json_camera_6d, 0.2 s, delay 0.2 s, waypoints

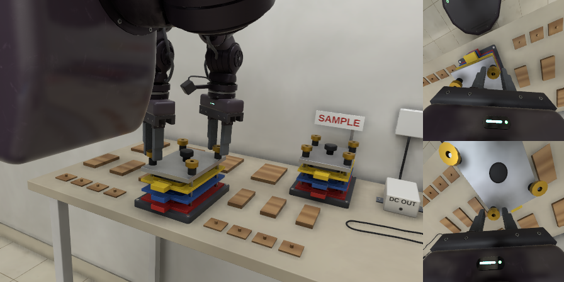R 16 15 798, -6 96 28, -57 -26 78, 38. L -129 24 735, -6 96 28, -57 -26 78, 33. Base. Camera 354, 6 -96 -28
{"right": {"position": [0.016, 0.015, 0.798], "rotation": [-0.818, 0.113, -0.563, -0.572, -0.259, 0.778], "gripper": 0.038}, "left": {"position": [-0.129, 0.024, 0.735], "rotation": [-0.817, 0.115, -0.566, -0.574, -0.260, 0.776], "gripper": 0.033}, "base": [0.000, 0.000, 0.000]}

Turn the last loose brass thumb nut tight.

{"right": {"position": [0.017, 0.015, 0.797], "rotation": [-0.932, 0.046, -0.360, -0.358, -0.277, 0.892], "gripper": 0.000}, "left": {"position": [-0.129, 0.024, 0.734], "rotation": [-0.932, 0.049, -0.360, -0.359, -0.277, 0.891], "gripper": 0.000}, "base": [0.000, 0.000, 0.000]}
